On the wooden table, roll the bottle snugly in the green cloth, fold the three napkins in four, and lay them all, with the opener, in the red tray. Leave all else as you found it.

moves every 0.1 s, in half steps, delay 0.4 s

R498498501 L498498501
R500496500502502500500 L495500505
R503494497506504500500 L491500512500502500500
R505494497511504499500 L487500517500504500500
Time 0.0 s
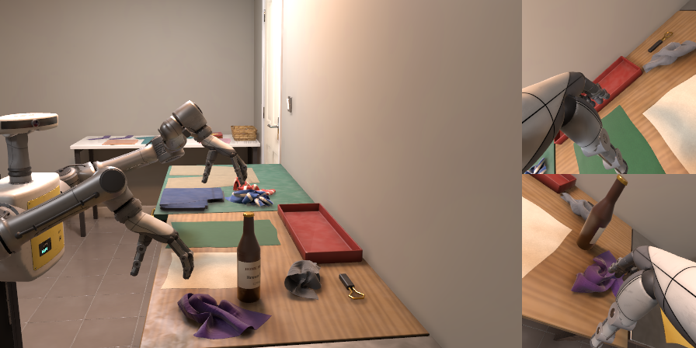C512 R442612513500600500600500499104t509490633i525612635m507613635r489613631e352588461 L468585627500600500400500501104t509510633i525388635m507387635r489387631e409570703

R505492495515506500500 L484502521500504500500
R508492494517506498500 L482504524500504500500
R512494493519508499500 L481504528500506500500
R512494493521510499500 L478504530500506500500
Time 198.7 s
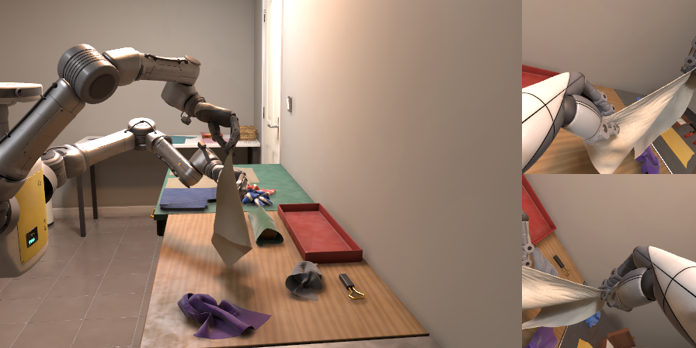C512 R477551572521578441598482512000t519553632i527560637m505547633r489551631e402501521 L476588593496539408400500505000t517460634i525443635m507443635r489449632e386557696

Rt502524487 L497516503
Rt502524487 L497514503500498500500
Rt502524487 L497510503
Rt502524487 L498508501500498500500
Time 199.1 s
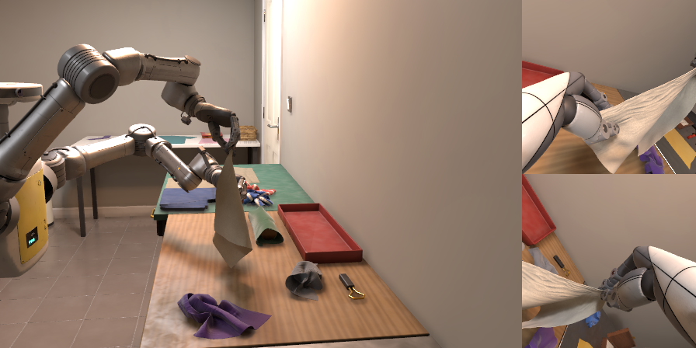C512 R477551572521578441598482512000t519553632i527560637m505547633r489551631e402501521 L476592594497538408400500503000t517459634i525444635m507443635r489449632e385563698

Rt502524487 L498506501
Rt502524487 L496504499
Rt502524487
Rt502524487
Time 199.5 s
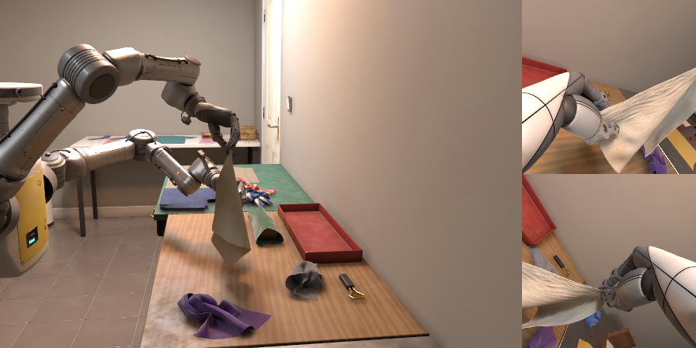C512 R477551572521578441598482512000t519553632i527560637m505547633r489551631e402501521 L476595596498538407400500502000t517459634i525444635m507443635r489449632e384567700

Rt502524487
Rt502524487 L499498498
Rt502524487
Rt502524487
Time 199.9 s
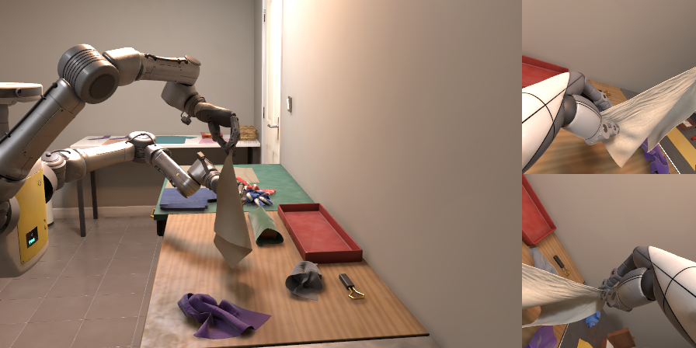C512 R477551572521578441598482512000t519553632i527560637m505547633r489551631e402501521 L476596596499538407400500501000t517459634i525444635m507443635r489449632e384569700

Rt502524487
Rt502524487
Rt502524487
Rt502524487
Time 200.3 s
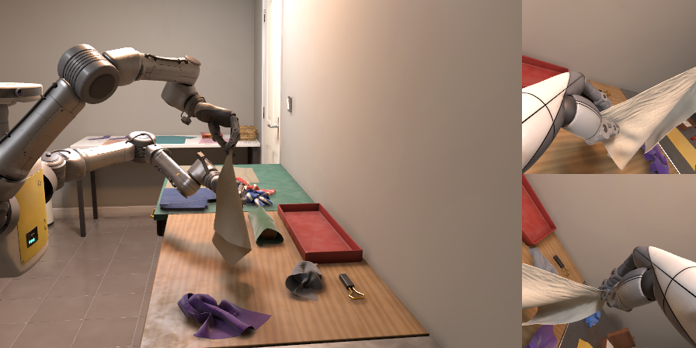C512 R477551572521578441598482512000t519553632i527560637m505547633r489551631e402501521 L476596596499537407400500501000t517459634i525444635m507443635r489449632e384569700

Rt502524487
Rt502524487
Rt502524487
Rt502524487
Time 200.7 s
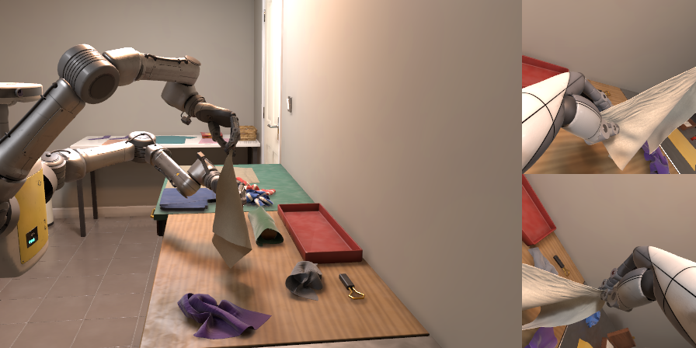C512 R477551572521578441598482512000t519553632i527560637m505547633r489551631e402501521 L476596596499537407400500501000t517459634i525444635m507443635r489449632e384569700

Rt502524487
Rt502524487
Rt502524487
Rt502524487
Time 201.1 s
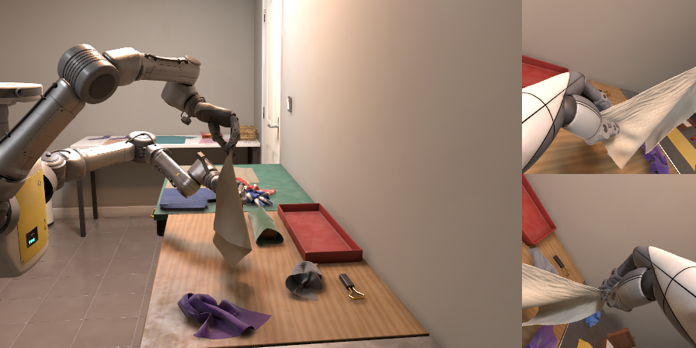C512 R477551572521578441598482512000t519553632i527560637m505547633r489551631e402501521 L476596596499537407400500501000t517459634i525444635m507443635r489449632e384569700

Rt502524487
Rt502524487
Rt502524487
Rt502524487
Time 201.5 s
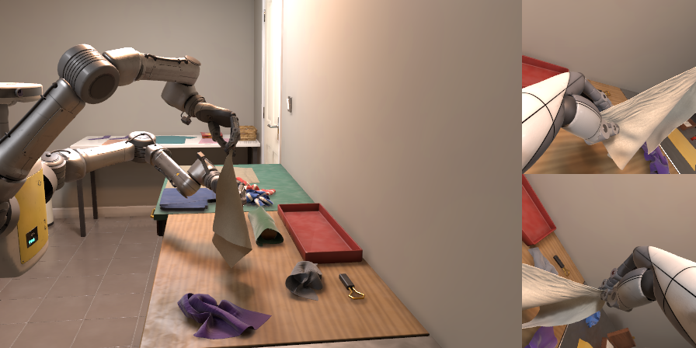C512 R477551572521578441598482512000t519553632i527560637m505547633r489551631e402501521 L476596596499537407400500501000t517459634i525444635m507443635r489449632e384569700

Rt502524487
Rt502524487
Rt502524487
Rt502524487
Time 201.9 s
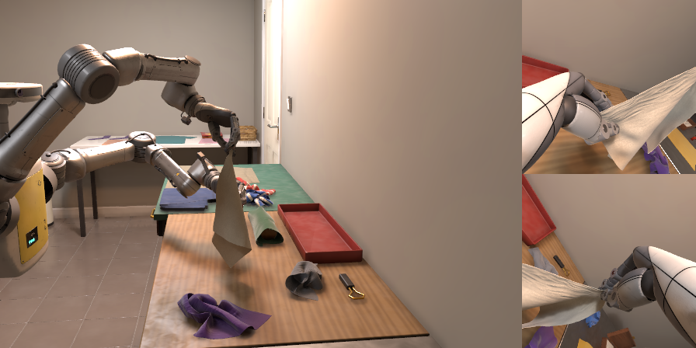C512 R477551572521578441598482512000t519553632i527560637m505547633r489551631e402501521 L476596596499537407400500501000t517459634i525444635m507443635r489449632e384569700

Rt502524487 Lt500501500i500499501m500499500r500498500
Rt502524487 Lt499503500i500495501m500495500r500492500
Rt502524487 Lt499505500i500491500m500491500r500490500
Rt502524487 Lt499505500i500491500m500492500r500487501
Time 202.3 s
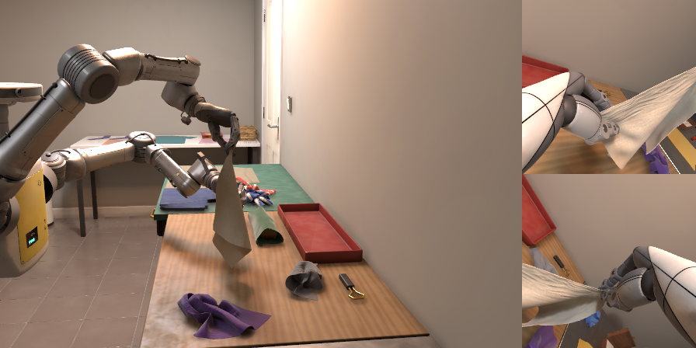C512 R477551572521578441598482512000t519553632i527560637m505547633r489551631e402501521 L476596596499537407400500501000t517459634i525444635m507443635r489449632e384569700

Rt502524487 Lr500491500
Rt502524487 Li500498500
Rt502524487
Rt502524487
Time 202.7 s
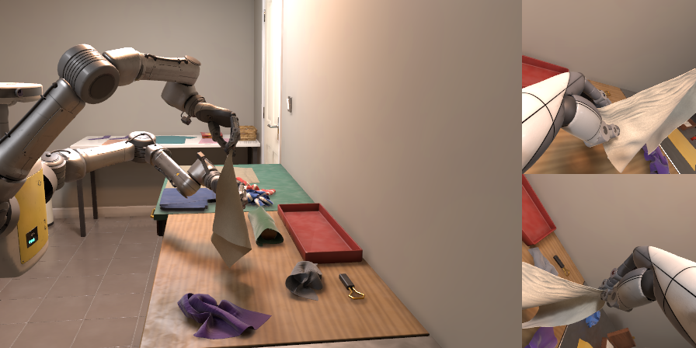C512 R477551572521578441598482512000t519553632i527560637m505547633r489551631e402501521 L476596596499537407400500501010t516463634i525437635m507436635r489440631e384569700

Rt502524487
Rt502524487
Rt502524487 L498498501
Rt502524487 L499498506
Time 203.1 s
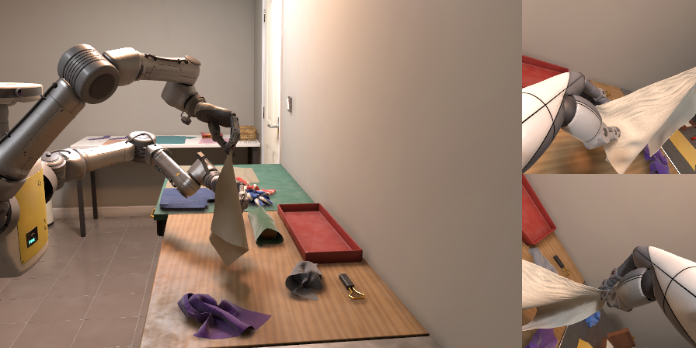C512 R477551572521578441598482512000t519553632i527560637m505547633r489551631e402501521 L476596596499537407400500501016t516465634i525434636m507434635r489433631e384569700

Rt502524487 L498498510
Rt502524487 L498498510
Rt502524487 L498498510
Rt502524487 L498498510
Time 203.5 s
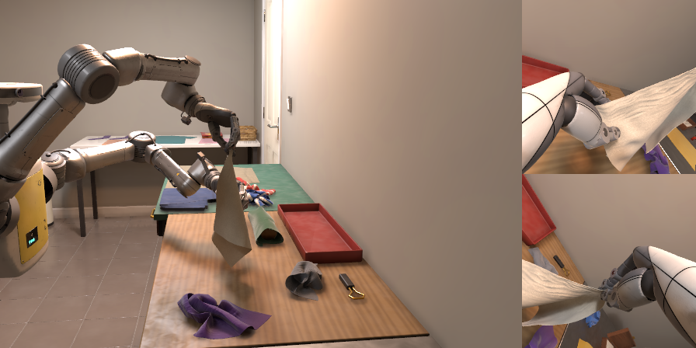C512 R477551572521578441598482512000t519553632i527560637m505547633r489551631e402501521 L476596597499537407400500501016t516465634i525434636m507434635r489433631e384569700

Rt502524487 L498498510
Rt502524487 L498498510
Rt502524487 L499498506
Rt502524487
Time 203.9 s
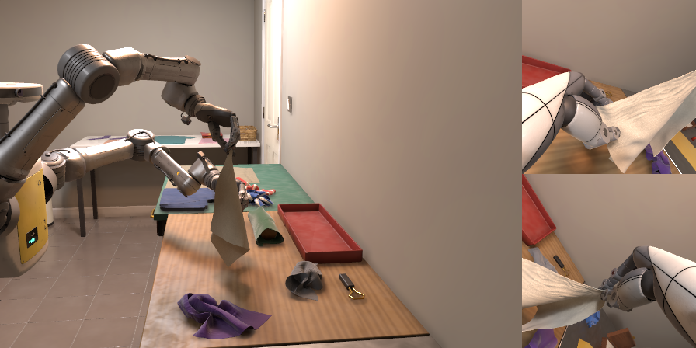C512 R477551572521578441598482512000t519553632i527560637m505547633r489551631e402501521 L476596600499538407400500501016t516465634i525434636m507434635r489433631e383567701

Rt502524487
Rt502524487
Rt502524487
Rt502524487
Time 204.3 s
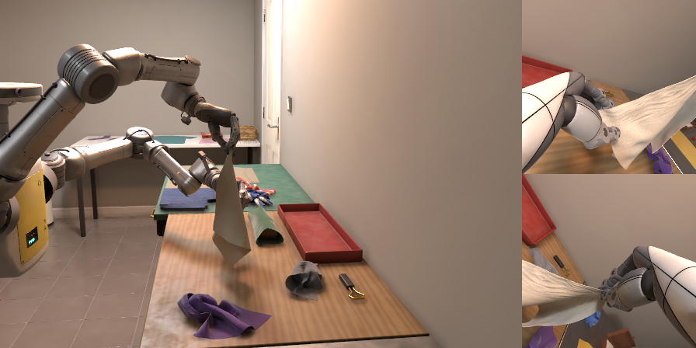C512 R477551572521578441598482512000t519553632i527560637m505547633r489551631e402501521 L476596602499537407400500501016t516465634i525434636m507434635r489433631e382565701

Rt502524487
Rt502524487
Rt502524487
Rt502524487
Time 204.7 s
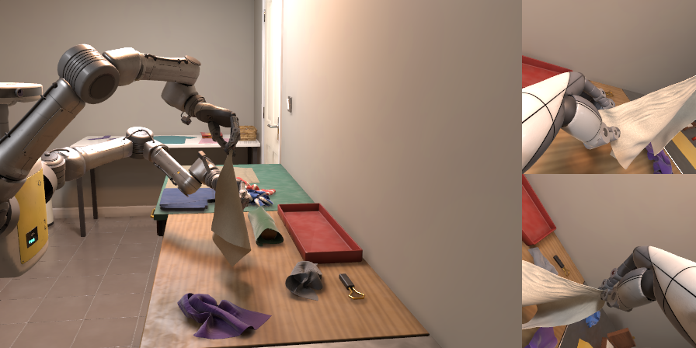C512 R477551572521578441598482512000t519553632i527560637m505547633r489551631e402501521 L476596602499537407400500501016t516465634i525434636m507434635r489433631e382565701

Rt502524487
Rt502524487
Rt502524487 Lt501496500i500504500m500504500r500504500
Rt502524487 Lt501494500i500505500m500505500r500505500
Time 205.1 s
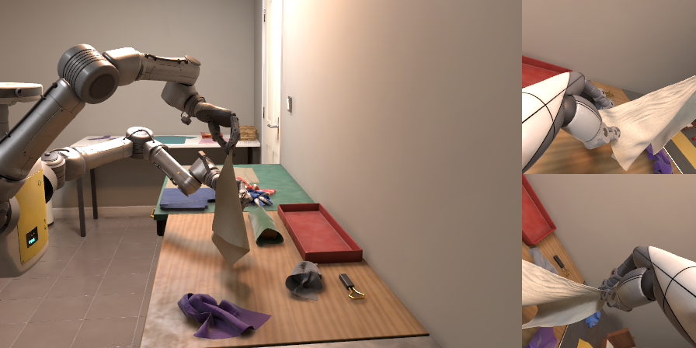C512 R477551572521578441598482512000t519553632i527560637m505547633r489551631e402501521 L476596602499537407400500501016t516465634i525434636m507434635r489433631e382565701

Rt502524487 Li500506500m500505500r500505500
Rt502524487 Lt501495500i500506500m500505500r500505500
Rt502524487 Lt501496500i500506500m500505500r500505500
Rt502524487 Lt501496500i500506500m500506500r500505500
Rt502524487 Lt501496500i500506499m500506500r500506500
Rt502524487 Lt501495500i500506499m500506500r500506500
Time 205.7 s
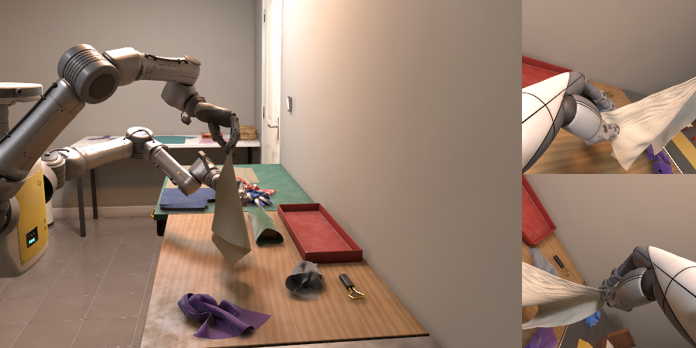C512 R477551572521578441598482512000t519553632i527560637m505547633r489551631e402501521 L476596602499537407400500501005t517460634i525439636m507439635r489438631e382565701

Rt502524487 Lt501493499
Rt502524487 Lt501490497i498506498m499505498
Rt502524487 Lt503477491i496512495m499509495
Rt502524487 Lt504466485i495518492m499512493
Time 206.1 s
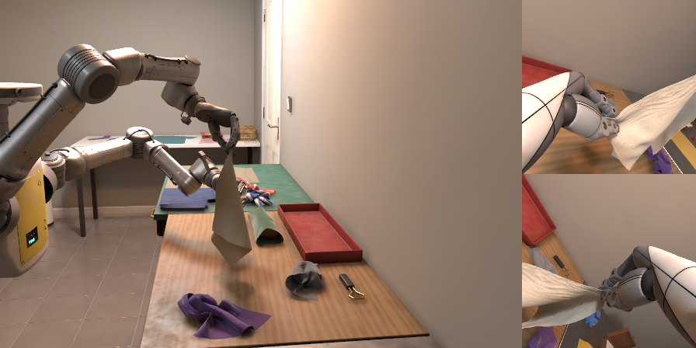C512 R477551572521578441598482512000t519553632i527560637m505547633r489551631e402501521 L476596602499537407400500501000t517458635i525445636m507445636r489445632e382565701

Rt502524487 Lt505464483i495520491m499512493
Rt502524487 Lt505465483
Rt502524487 Lt505465483
Rt502524487 Lt505465483
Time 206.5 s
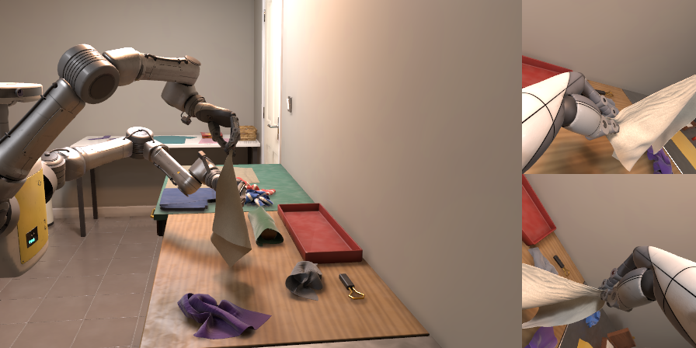C512 R477551572521578441598482512000t519553632i527560637m505547633r489551631e402501521 L476596602499537407400500501000t517457635i525446636m507446637r489448632e382565701

Rt502524487 Lt504465483
Rt502524487 Lt504465483
Rt502524487 Lt504465483
Rt502524487 Lt504465483
Rt502524487 Lt504465483
Rt502524487 Lt504465483
Rt502524487 Lt504465483
R497498495502500500500t502524487 L496496499502500500500t504465483
R499500489506498501500t502524487 L494492500508500500500t504465483
R500502484512498503500t502524487 L491486502515498500500t504465483
R499504479515496506500t502524487 L491480504518498500500t504465483
R500506477517496506500t502524487 L488478505524498502500t504465483
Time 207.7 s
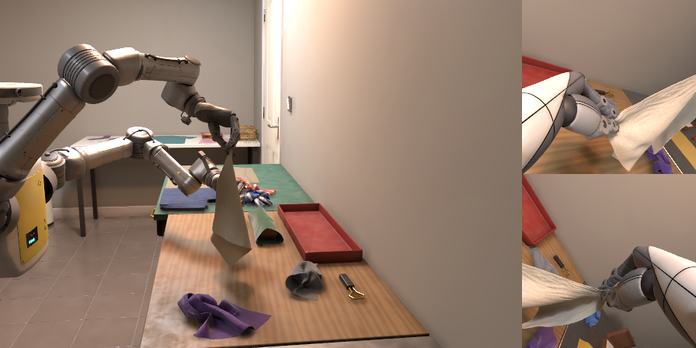C512 R477551572521578441598483512000t519553632i527560637m505547633r489551631e402501521 L476596602499538407400500501000t517457635i525447635m509446637r489448632e382565701

R500510475521496507500t502524487 L488476505529498501500t504465483
R499510473523494508500t502524487 L488474505529498501500t504465483
R499510473523494508500t503524487 L489472503529500501500t504465483
R499512473523496508500t503524487 L487472501531500501500t504465483
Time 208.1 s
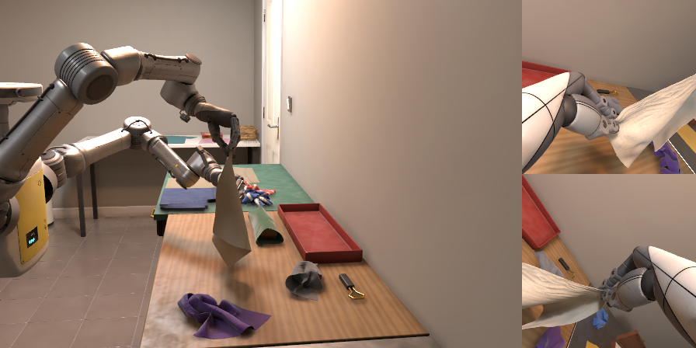C512 R477552569520583449598484513000t519553632i527560637m505547633r489551631e403501515 L475594603500548412400500500000t517457635i525447635m509446637r489448632e380556700

R498514475525496508500t503525487 L488472499531498501500t504465483
R498514477522496510500t503525487 L490472500529498501500t504465483
R499512481516496508500t503525487 L493476496525498500500t504465483
R498510485515498506500t503525487 L495478495521500499500t504465483e494426424
